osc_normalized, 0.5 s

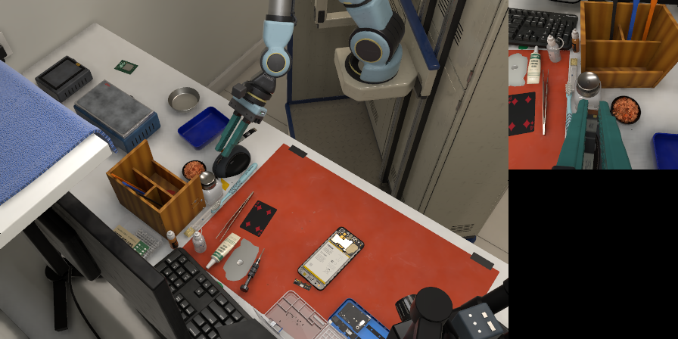R 413 -553 880, 47 -58 -66, -78 -62 0, 13. Camera 1209 -511 1892, -58 2 -81, 10 99 -5

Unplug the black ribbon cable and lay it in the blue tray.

[-0.465, -0.150, -0.071, 0.012, 0.012, -0.011, 0.75]
